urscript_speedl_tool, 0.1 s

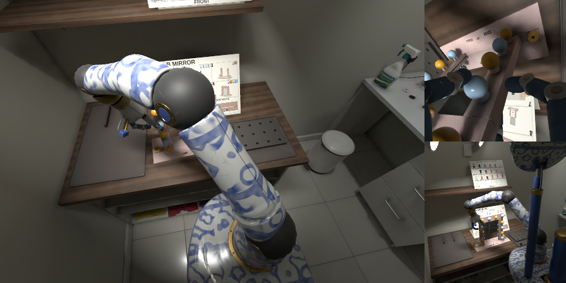R -219 525 447, 34 92 21, -75 13 65, 52, tips 0 -41 146, 19 11 142, -33 22 146. Base. Head -10 55. Camera 756, 0 82 57, 100 0 0

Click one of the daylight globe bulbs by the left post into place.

speedl(in_tool([0.000, 0.000, 0.000, 0.02, -0.01, 0.01]), a=5)
rq_move(218)
set_thumb([0.000, 0.039, -0.019])
set_index([-0.016, -0.010, -0.006])
set_middle([0.031, -0.023, -0.034])
set_base([0.000, 0.000, 0.00])
set_head([0.00, 0.00])
